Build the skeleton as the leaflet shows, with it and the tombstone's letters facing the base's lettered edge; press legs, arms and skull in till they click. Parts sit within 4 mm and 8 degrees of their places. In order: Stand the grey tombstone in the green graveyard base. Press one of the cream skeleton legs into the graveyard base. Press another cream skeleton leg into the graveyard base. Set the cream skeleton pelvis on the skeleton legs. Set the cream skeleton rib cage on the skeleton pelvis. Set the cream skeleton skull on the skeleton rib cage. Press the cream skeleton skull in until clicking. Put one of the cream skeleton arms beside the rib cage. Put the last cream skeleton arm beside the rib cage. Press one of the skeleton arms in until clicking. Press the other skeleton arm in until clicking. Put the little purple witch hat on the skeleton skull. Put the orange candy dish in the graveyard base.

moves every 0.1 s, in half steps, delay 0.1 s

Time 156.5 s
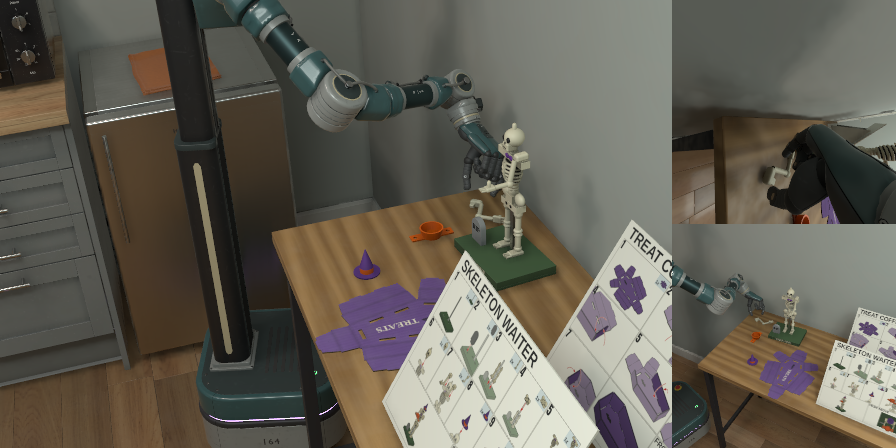C532 R551764708474590465584504446030t515516625i515578625m506543574r490540566l478539559e478698689

Re494508505
Re482526516
R497498502e472542526
Re470546533
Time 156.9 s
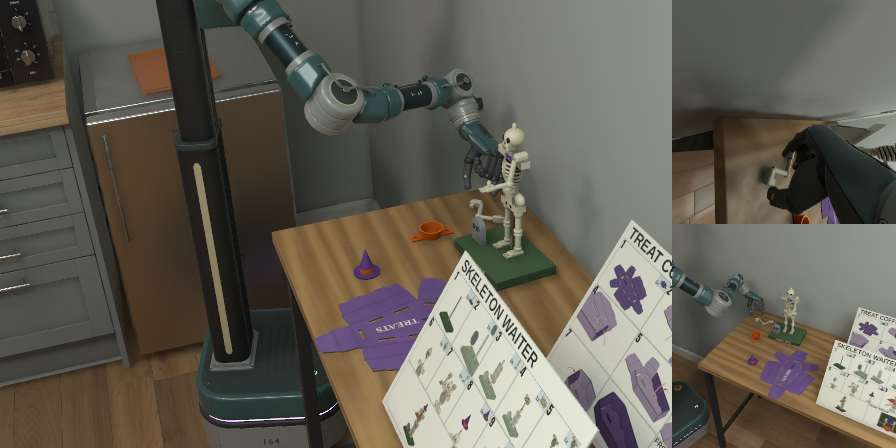C532 R551764709474590466584504446030t515516625i515578625m506543574r490540566l478539559e474703692

Re470546537
Re471544542
Re473542548
Re474538552
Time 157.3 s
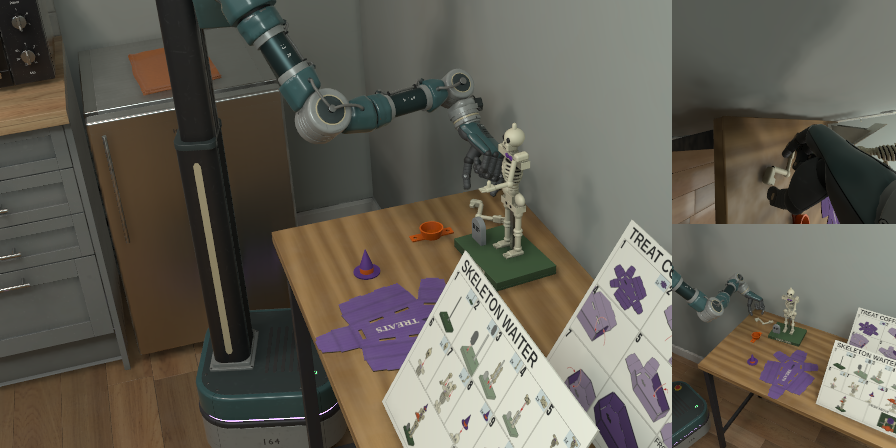C532 R551764709474590466584504446030t515516625i515578625m506543574r490540566l478539559e468713701

Re477534555
Re479532558
Re480528563
Re483524568
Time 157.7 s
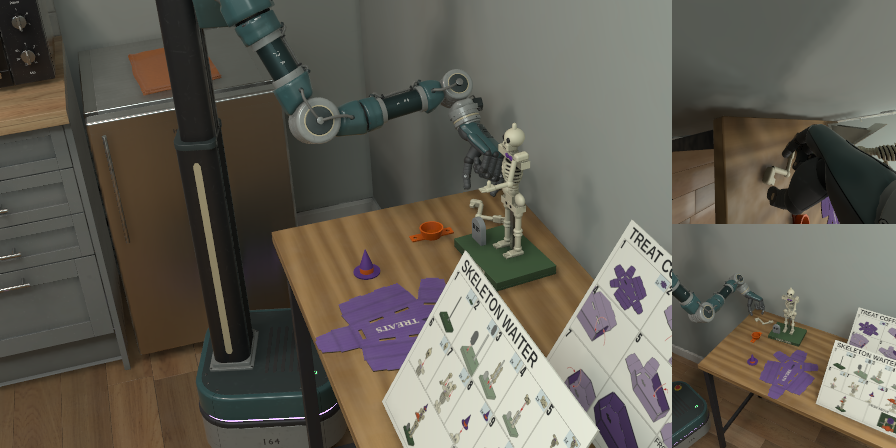C532 R551764709474590466584504446030t515516625i515578625m506543574r490540566l478539559e463720713

Re487520565
hold
hold
hold
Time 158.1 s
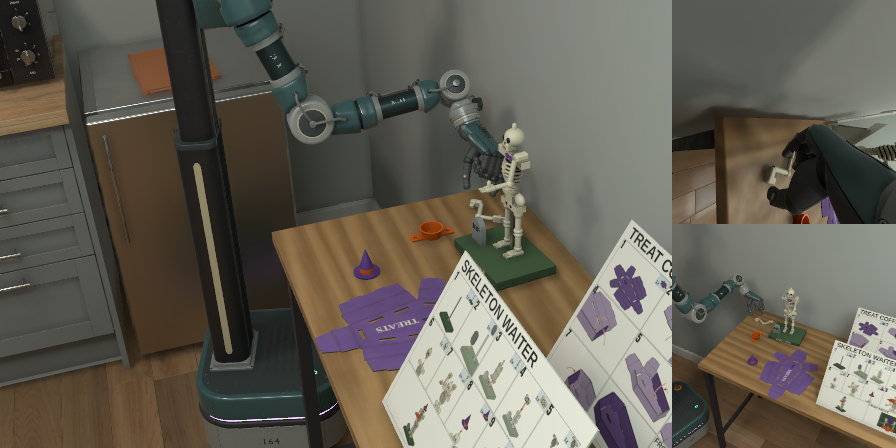C532 R551764709474590466584504446030t515516625i515578625m506543574r490540566l478539559e461722722

hold
hold
R495508496
R491518492
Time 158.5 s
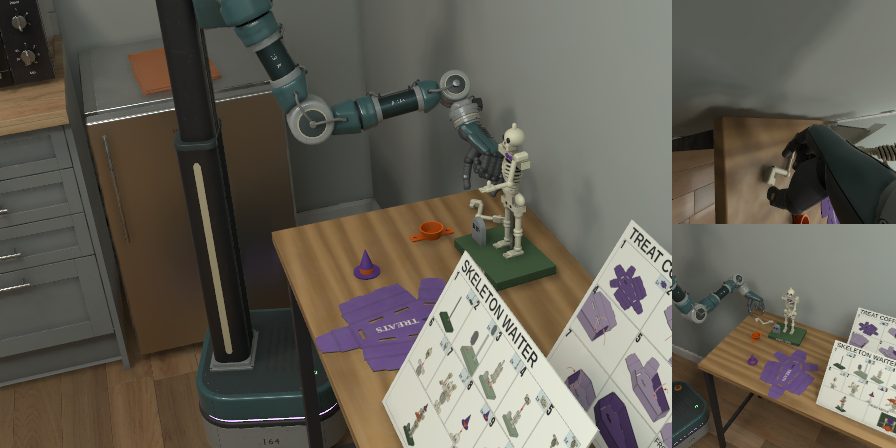C532 R551765708474590466584504446030t515516625i515578625m506543574r490540566l478539559e461722721

R488522491e494500482
R491520494e496496478
R492520493e499496478
R494516495e500496483
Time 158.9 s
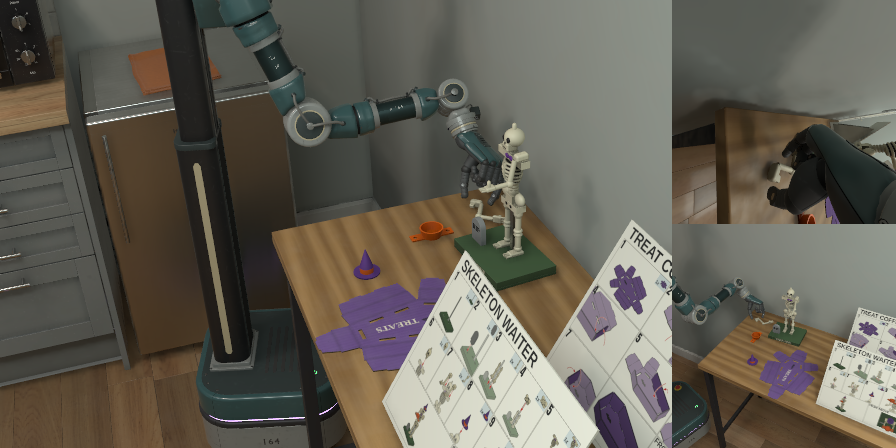C532 R549770706474590466584504446030t515516625i515578625m506543574r490540566l478539559e459722717

R496508498e500498490
hold
hold
Rt500503500i500497500
Rt500505500i500495500
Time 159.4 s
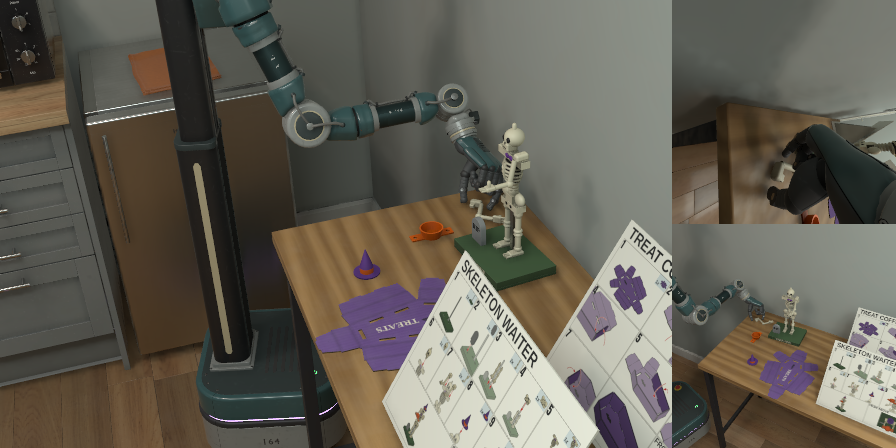C532 R549771706474590466584504446029t515517625i515578625m506543574r490540566l478539559e459722716

Rt500505500i500495500
Rt500505500i500495500
Rt500504500i500495500
Rt500504500i500495500
